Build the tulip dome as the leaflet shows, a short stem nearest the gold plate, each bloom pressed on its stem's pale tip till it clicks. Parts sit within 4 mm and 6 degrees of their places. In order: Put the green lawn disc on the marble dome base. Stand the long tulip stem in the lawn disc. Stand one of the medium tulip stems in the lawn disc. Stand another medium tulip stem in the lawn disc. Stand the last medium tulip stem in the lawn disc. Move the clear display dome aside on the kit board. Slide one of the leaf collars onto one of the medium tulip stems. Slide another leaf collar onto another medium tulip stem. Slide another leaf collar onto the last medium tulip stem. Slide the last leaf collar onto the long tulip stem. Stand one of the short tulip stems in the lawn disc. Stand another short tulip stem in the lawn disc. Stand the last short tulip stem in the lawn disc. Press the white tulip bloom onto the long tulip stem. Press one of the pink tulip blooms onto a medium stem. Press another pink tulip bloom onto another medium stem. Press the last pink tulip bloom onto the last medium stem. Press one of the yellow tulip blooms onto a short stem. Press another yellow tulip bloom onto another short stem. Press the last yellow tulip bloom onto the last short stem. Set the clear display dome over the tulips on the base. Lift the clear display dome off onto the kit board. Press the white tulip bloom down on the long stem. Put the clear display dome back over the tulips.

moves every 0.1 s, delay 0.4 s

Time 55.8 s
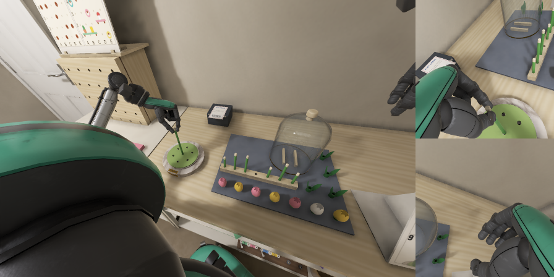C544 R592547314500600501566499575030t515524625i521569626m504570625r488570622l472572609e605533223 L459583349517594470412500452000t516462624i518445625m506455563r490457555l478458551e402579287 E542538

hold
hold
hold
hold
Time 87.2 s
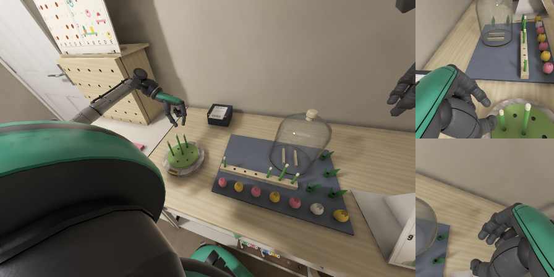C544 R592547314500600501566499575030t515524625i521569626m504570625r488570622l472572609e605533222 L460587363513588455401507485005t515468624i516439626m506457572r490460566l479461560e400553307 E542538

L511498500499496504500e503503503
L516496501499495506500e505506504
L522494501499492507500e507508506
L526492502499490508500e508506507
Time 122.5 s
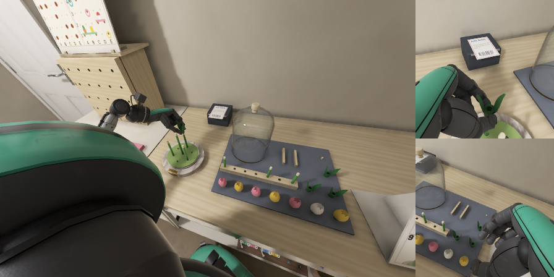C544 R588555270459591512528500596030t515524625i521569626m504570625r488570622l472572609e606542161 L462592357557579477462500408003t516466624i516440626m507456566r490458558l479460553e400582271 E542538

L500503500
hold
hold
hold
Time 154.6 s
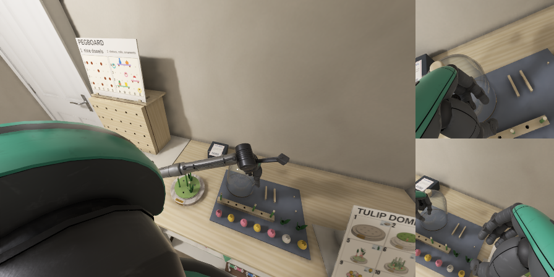C539 R599559281460591512529500596030t515524625i521569626m504570625r488570622l472572609e612554175 L555626333525594477465486407013t515473624i516434625m506456575r490460566l478461559e452593315 E542538

L530547486501511498500
L526547487500509498500
L518541489500505498500
L509532492
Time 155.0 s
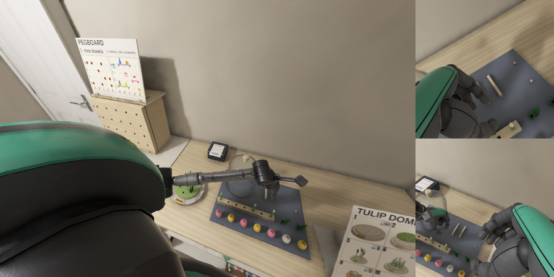C539 R599559281460591512529500596030t515524625i521569626m504570625r488570622l472572609e612554175 L571641325522594474447490416013t515473624i516434625m506456575r490460566l478461559e463596312 E542538

L502520495
hold
hold
L499500501
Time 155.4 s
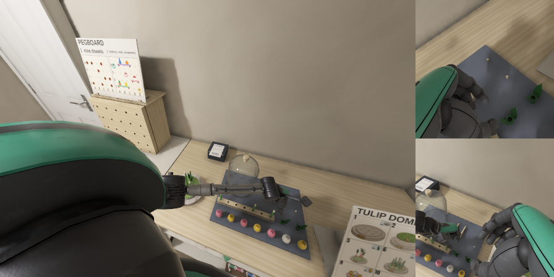C539 R599559281460591512529500596030t515524625i521569626m504570625r488570622l472572609e611554175 L581658320521594472438491422013t515473624i516434625m506456575r490460567l478461559e471599307 E542538

hold
hold
hold
hold
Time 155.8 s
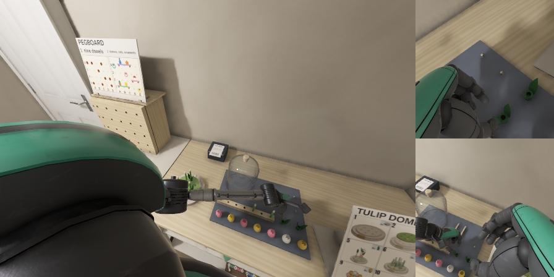C539 R599559281460591512529500596030t515524625i521569626m504570625r488570622l472572609e612554175 L582661319522594472438492422013t515473624i516434625m506456575r490460567l478461559e471600306 E542538

L499500501
hold
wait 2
L502508497500502500500
L503516494500503500500
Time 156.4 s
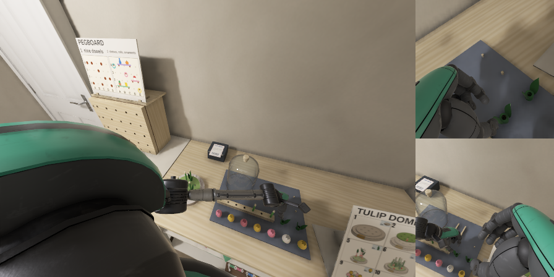C539 R599559281460591512529500596030t515524625i521569626m504570625r488570622l472572609e612554175 L582661320522594472438492422013t515473624i516434625m506456575r490460567l478461559e471600306 E542538

L505523492500504500500
L505524492500504500500
L505521492
L503516494
L501509497
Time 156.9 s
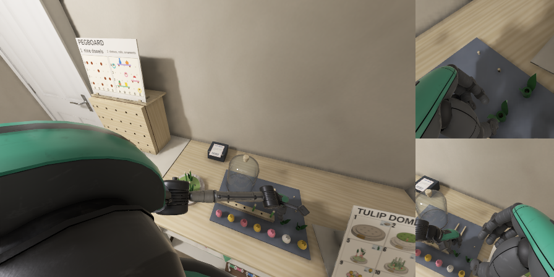C539 R599559281460591512529500596030t515524625i521569626m504570625r488570622l472572609e612554175 L583667318521594472436491424013t515473624i516434625m506456575r490460567l478461559e473600304 E542538

L500504499
hold
Lt500498500i500501500
Lt500496500i500503500
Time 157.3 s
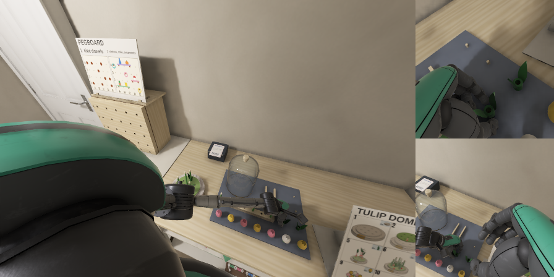C539 R599559281460591512529500596030t515524625i521569626m504570625r488570622l472572609e611554175 L584674315520594471434491425013t515473624i516434625m506456575r490460567l478461559e477601302 E542538

hold
Lt500496500
Lt500497500i500503500
Lt500497500
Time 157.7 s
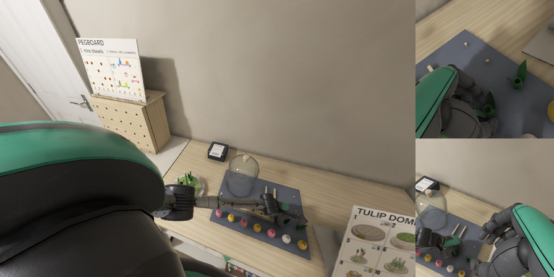C539 R599559281460591512529500596030t515524625i521569626m504570625r488570622l472572609e612554175 L584674315521594471434492425011t515472624i516435625m506456575r490460567l478461559e477601301 E542538

Lt500497500i500503500
Lt500497500i500503500
Lt500501500i500504500
Lt500498499i500503499m500500499r500500499
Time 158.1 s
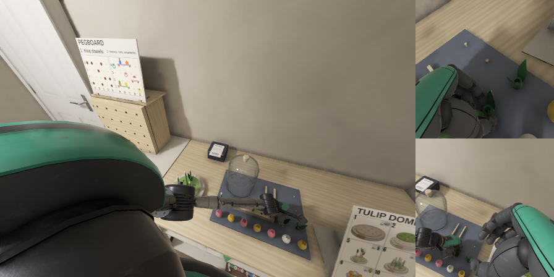C539 R599559281460591512529500596030t515524625i521569626m504570625r488570622l472572609e612554175 L584674315520594471434492425006t515468624i516438625m506456575r490460567l478461559e477601301 E542538

L500500500t500493498i501506498m500500497r500500497l501500498
Lt501488497i501508497
Lm500500497r500500497l501500497
Lt501493498i501505498m500500497r500500497
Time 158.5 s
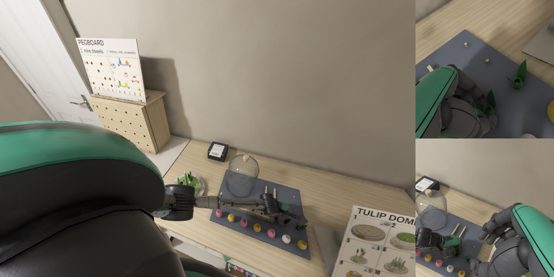C539 R599559281460591512529500596030t515524625i521569626m504570625r488570622l472572609e612554175 L584674315520594471434492425005t515468624i516440625m506456575r490460566l478461559e477601302 E542538

Lt500497499i500503499m500500497r500500497l500500498
Lm500500497r500500497l500500498
Lm500500497r500499498l500499498
hold
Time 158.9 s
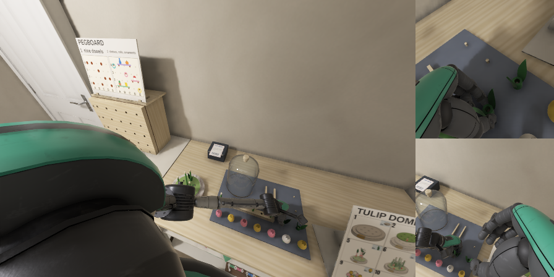C539 R599559281460591512529500596030t515524625i521569626m504570625r488570622l472572609e612554175 L584674315520594471434491425002t515465624i516440625m506456571r490460563l479461556e477601301 E542538

L500494500
L500485500e495497507
L500472500500497500500e492497508
L500461499500492500500e491499505
L500452499500487500500t500496499r500499499e492502501
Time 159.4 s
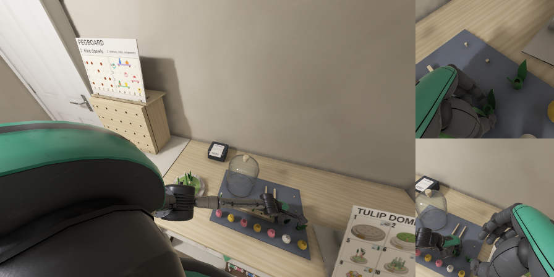C539 R599559281460591512529500596030t515524625i521569626m504570625r488570622l472572609e612554175 L584674315520594471434491425003t515466624i516439625m506456567r490459560l479460554e477601302 E542538

L500446498500483500500t501494499i501505499m500500499e497502499
L499444499500481500500t501493498i501506498m500500498r500499498l500499499
L498444499500481500500t501492498i501508498m500500497l500499498
L492452502500481501500t500491497i501509497r499499498
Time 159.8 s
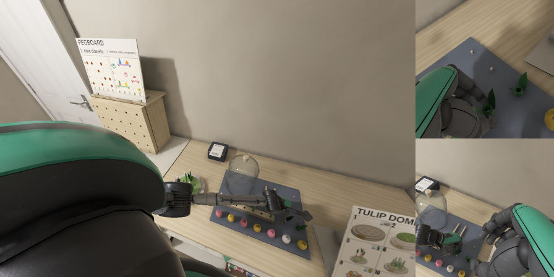C539 R599560281460591512529500596030t515524625i521569626m504570625r488570622l472572609e612554175 L584662315523594473439492421003t515466624i516439625m506456567r490459560l479460554e473600304 E542538

L482461505500480501500t501490497i502510497m500499498r499499498
L471472508500480501500l500500499
L461481511500480500500e479504500
L454488513500480500500i501510497m500500499r500499499
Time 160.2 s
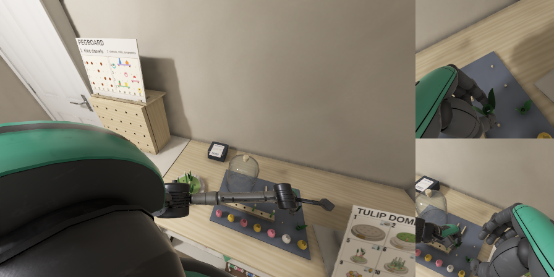C539 R599559281460591512529500596030t515524625i521569626m504570625r488570622l472572609e612554175 L583640315529594480461492408002t515465624i516440625m506456565r490458558l478459553e474601302 E542538

L448494515500480500500
L446497516500480501500
L444499516500480501500
L444500516500480501500e462499496
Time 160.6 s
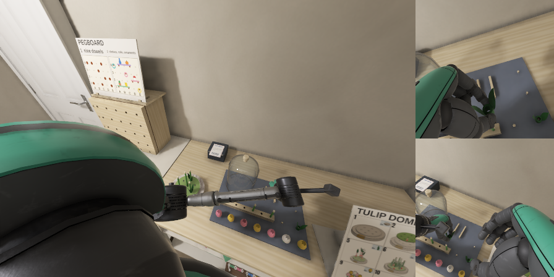C539 R599559281460591512529500596030t515524625i521569626m504570625r488570622l472572609e611554175 L571629319533594488488492401003t515465624i516440625m506455564r490457557l478459551e467602302 E542538

L443501517500480501500e461497497
L444501518500480501500e462495496
L444501517500480500500
L444500517500480500500
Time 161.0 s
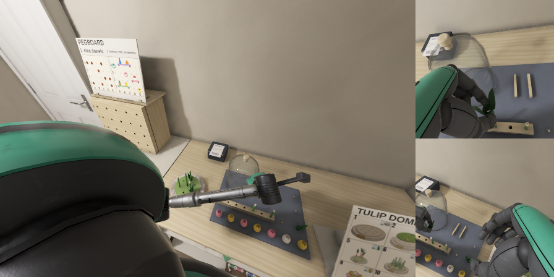C539 R599559281460591512529500596030t515524625i521569626m504570625r488570622l472572609e612554175 L550628325535593497515492401002t515465624i516440625m506455563r490457556l478459551e452604299 E542538

L444501517500480501500
L444501517500480501500e466490492
L445502517500480501500
L445504517500480501500
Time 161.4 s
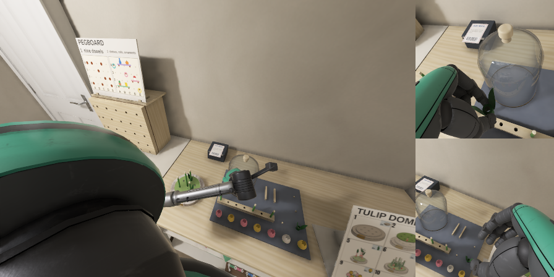C539 R599559281460591512529500596030t515524625i521569626m504570625r488570622l472572609e612554175 L528628332535593507541491409002t515465624i516440625m506455563r490457556l478459551e437601296 E542538

L445506516500480501500
L445509516500480500500e472487484
L446512516500480500500
L447516517500480501500t501492498i501508498
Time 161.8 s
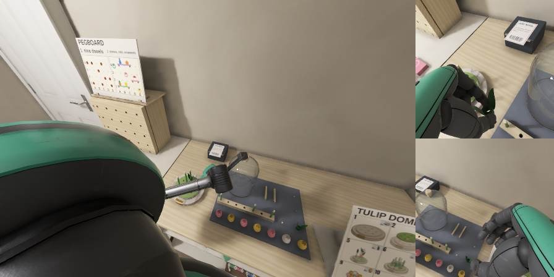C539 R599559281460591512529500596030t515524625i521569626m504570625r488570622l472572609e612554175 L506628339532593516564491423002t515465624i516440625m506455563r490457556l478459551e424597292 E542538

L448519516500480501500t501490497i501509497
L449520516501480501500i501510497e488495482
L450520515501481500500t501489497i502511497e491496485
L456517513500483500500e494498488
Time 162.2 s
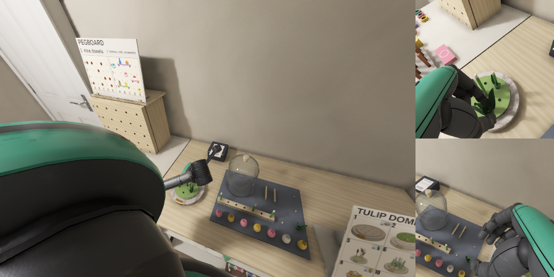C539 R599559281460591512529500596030t515524625i521569626m504570625r488570622l472572609e612554175 L484632346527594523582491443002t515465624i516440625m506455563r490457556l478459551e414593285 E542538

L466513510500487500500
L480507506500492501500
L491503503500496501500t501493498i501508497
Lt501496499i500505498m500500501r500501501
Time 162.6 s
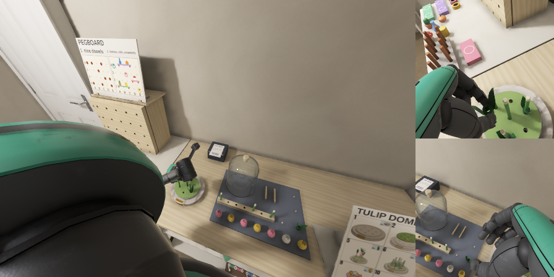C539 R599559281460591512529500596030t515524625i521569626m504570625r488570622l472572609e612554175 L463640352519593530594491467002t515465624i516440625m506455563r490457556l478459551e410591278 E542538

Lm500501502l501500501
Lm500501503r500501502l501501502
hold
hold
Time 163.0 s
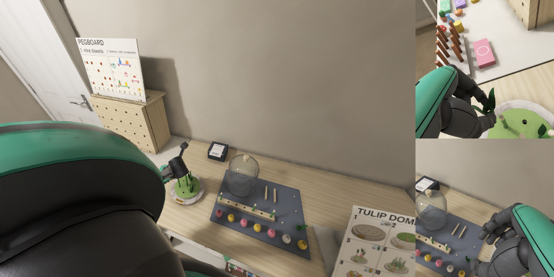C539 R599559281460591512529500596030t515524625i521569626m504570625r488570622l472572609e612554175 L456643355516594531597492477002t515465624i516440625m506455563r490457556l478459551e410592277 E542538

L501500500
L502500501501500501500
L502501501502500501500
L502501501502500501500
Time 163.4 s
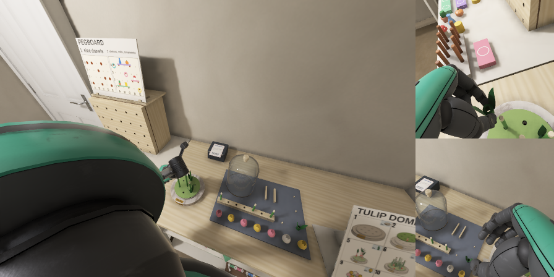C539 R599559281460591512529500596030t515524625i521569626m504570625r488570622l472572609e612554175 L456643355515594531597492477003t516465624i515439625m507456565r490458558l479460553e410592277 E542538

L503501501502500501500
L503500502502500501500
L503500502502500501500
L502500502502500502500
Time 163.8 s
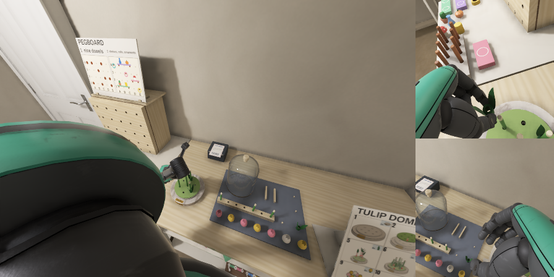C539 R599559281460591512529500596030t515524625i521569626m504570625r488570622l472572609e612554175 L457643355514593533597493477003t516465624i515439625m507456566r490458558l479460553e411592277 E542538

L502501501
L502501501501500501500
L503501501501500501500
L503501501502500501500
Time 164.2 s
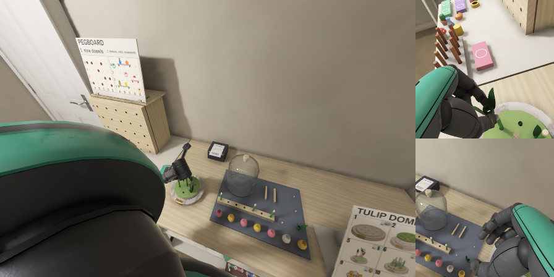C539 R599559281460591512529500596030t515524625i521569626m504570625r488570622l472572609e612554175 L458643356513593536597496477003t516465624i515439625m507456566r490458558l479460553e412593278 E542538

L503501501502500501500
L502501501502500501500
L502501501
L502503501501500501500
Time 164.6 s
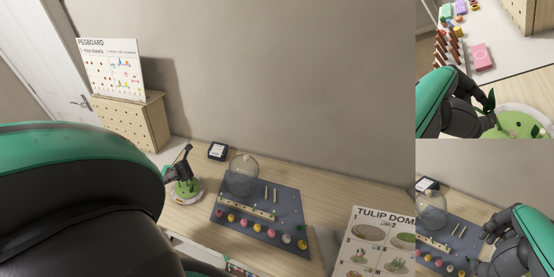C539 R599559281460591512529500596030t515524625i521569626m504570625r488570622l472572609e612554175 L459644356511592537597498477003t516465624i515439625m507456566r490458558l479460553e413593279 E542538

L502504501501500501500
L501505501
L500505500
L499506500
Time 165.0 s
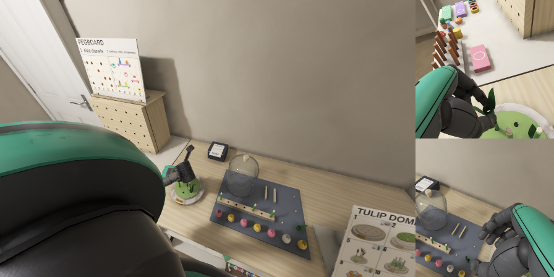C539 R599559281460591512529500596030t515524625i521569626m504570625r488570622l472572609e612554175 L460644357510592539597500477003t516465624i515439625m507456566r490458558l479460553e414594280 E542538

L499505500t499495499i501505499m500500501r500500501l500500501
hold
hold
hold
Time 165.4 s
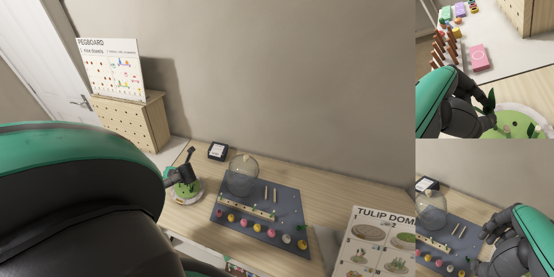C539 R599559281460591512529500596030t515524625i521569626m504570625r488570622l472572609e612554175 L460647357509591540597500476003t516465624i515439625m507456566r490458558l479460553e414594279 E542538

L500507499e500499502
L500515499
L500522499
L499524500500501500500
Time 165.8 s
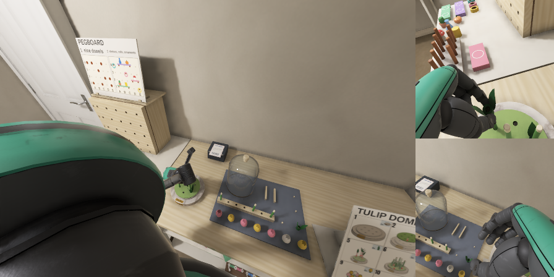C539 R599559281460591512529500596030t515524625i521569626m504570625r488570622l472572609e612554175 L460647357509591540597500477003t515465625i516439625m507456566r490458559l478460554e414595279 E542538

L500527500
L500529500t501495498
L500528500e508505501
L500523500t502494498i501507498e506504502
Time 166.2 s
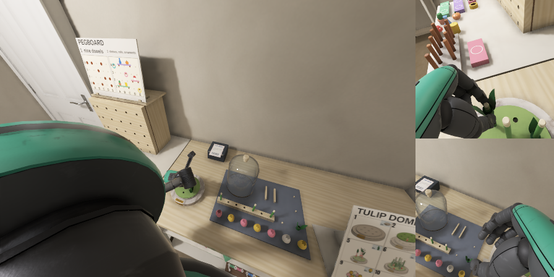C539 R599559281460591512529500596030t515524625i521569626m504570625r488570622l472572609e612554175 L460655357509591540597500476003t514465625i516439625m507456566r490458559l478460554e416596279 E542538

L500513500t502493498i501508498m500500499r500500499l500500499e504502502
Lt501496499i500505498
Lm500499500
Lm500500501l501500500
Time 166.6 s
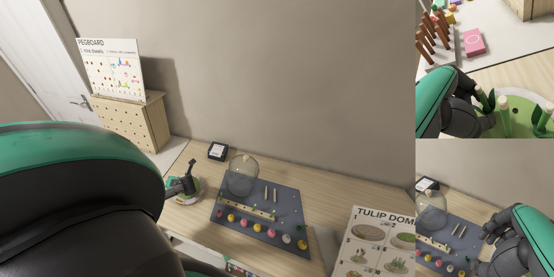C539 R599559281460591512529500596030t515524625i521569626m504570625r488570622l472572609e612554175 L460666357509591540597500476002t515465624i516439626m507456566r490458559l478460554e419598279 E542538

Lr500500501
hold
Lt500496499i500504499
L500500500t500499500i500501500r500500499
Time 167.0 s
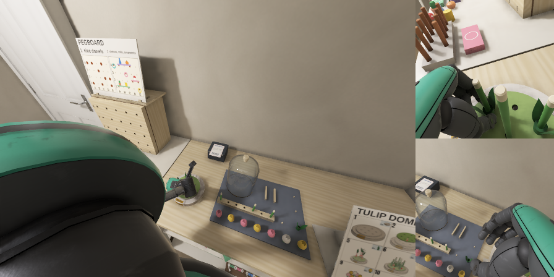C539 R599559281460591512529500596030t515524625i521569626m504570625r488570622l472572609e612554175 L460667357510591540597500476003t516465624i516439625m507456566r490458559l478460553e419598279 E542538

L500501500t500501500i500499500r500500499
Lt500501500i500499500
Lt500502500i500498500
Lt500503500i500497500
Lt500508500i500495500m500500501r500500501l500500501
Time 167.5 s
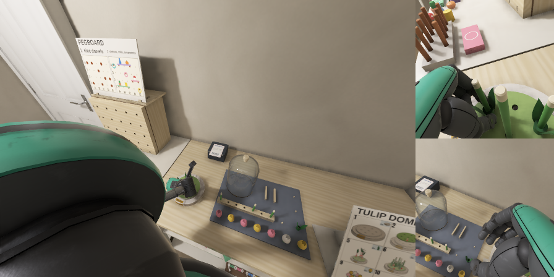C539 R599559281460591512529500596030t515524625i521569626m504570625r488570622l472572609e612554175 L460667357510591540597500476004t515466624i515438625m507456567r490458559l479460553e419598279 E542538

Lt500509500m500500502r500500502l500500503
Lt499509500
Lt499507500m500500502r500500502l500500503
L499499495m500500502r500500502
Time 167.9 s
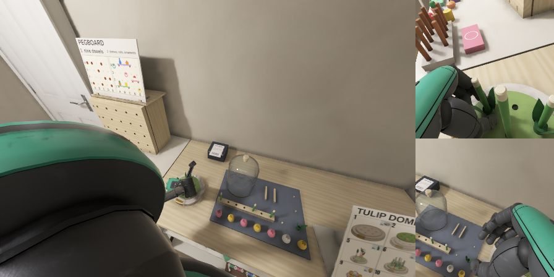C539 R599559281460591512529500596030t515524625i521569626m504570625r488570622l472572609e612554175 L460668357510591540597500476008t516468624i516435625m507456567r490458559l479460553e419598279 E542538

L496497486m500500502l500500502
L498493476500501500500t500498500i500501500m500500505r500502504l501501503
L504490468500505500500t500492499i500506499m500500503r500501502l501501501
L512486461500509500500t500495500i500501500m499500503r500501503l501501502e483489485
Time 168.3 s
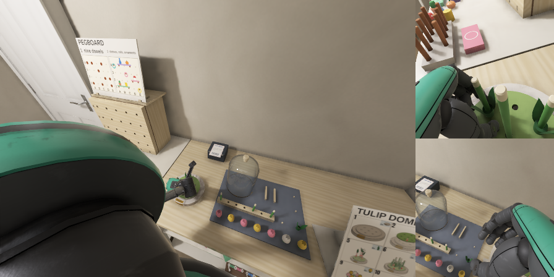C539 R599559281460591512529500596030t515524625i521569626m504570625r488570622l472572609e612554175 L460668356510591540597500476018t515477624i516432625m507456569r490458562l478460557e419598279 E542538

L519484455501512500500t500497500i500503500r500500501l500501500e482487486
L523482451501514500500t500501501i500498501l500500501e484487486
L524481450501515500500m500500501r500500501e486487486
L527482451500515500500e490490489
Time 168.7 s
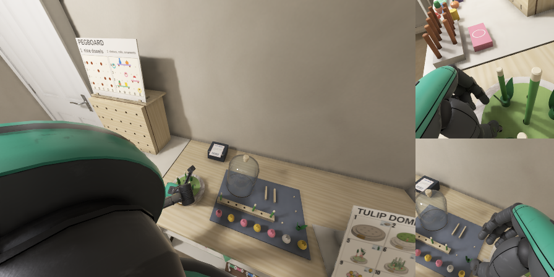C539 R599559281460591512529500596030t515524625i521569626m504570625r488570622l472572609e612554175 L461664345512591539595500470012t515473624i516436625m507456573r490459565l479461559e413595273 E542538

L532484454500516500500i499499500e496496493
L539488460500516499500t500499500e504505496
L545491466501516499500e513513498
L551494472501516499500e521519499
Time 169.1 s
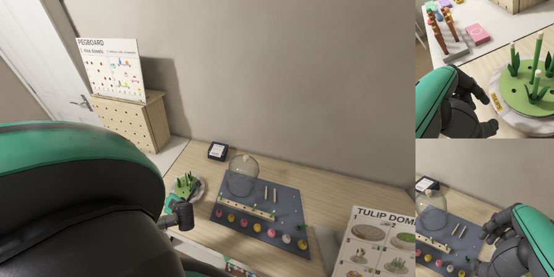C539 R599559281460591512529500596030t515524625i521569626m504570625r488570622l472572609e612554175 L471656325520591537588501452014t515474625i516434626m506456574r490460566l479461560e408590267 E542538

L554497477501516499500e526521500
L555499480500515499500e530522500
L555500482500515500500e533521501
L556500483500515499500e534520501
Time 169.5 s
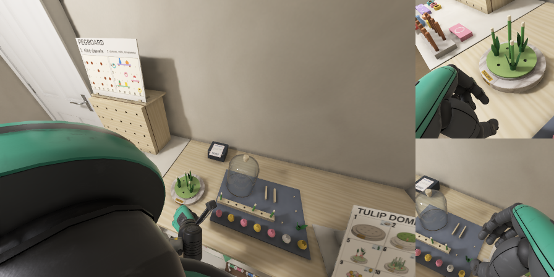C539 R599559281460591512529500596030t515524625i521569626m504570625r488570622l472572609e612554175 L489652311528590533575501434013t515473625i515433626m506456574r490460566l479461560e412594266 E542538

L556500484500515499500e535518502
L556500483500515499500e535516501
L556500483500515499500e536514502
L556500484500515499500
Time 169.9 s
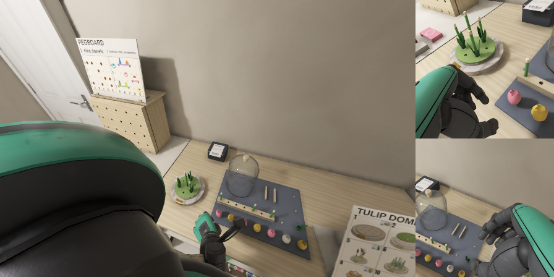C539 R599559281460591512529500596030t515524625i521569626m504570625r488570622l472572609e612554175 L511652303534590527560501420013t515473625i515433626m506456574r490460566l479461560e425603266 E542538

L556501486500515499500
L557501489500516499500
L558503492499516499500
L557505500499516499500e539503513
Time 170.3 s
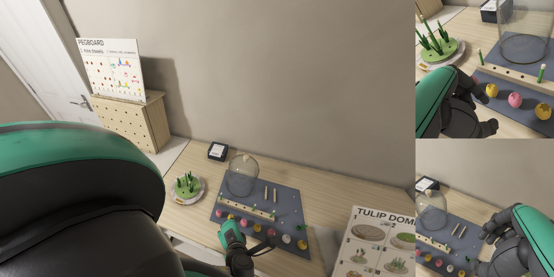C539 R599559281460591512529500596030t515524625i521569626m504570625r488570622l472572609e612554175 L534652296540590520543501410013t515473625i515433626m506456574r490460566l479461560e440609267 E542538

L556508509499516499500e538500519
L554511519500516499500e536498522
L552512526499515499500e535496523
L549513530499514499500e534493524
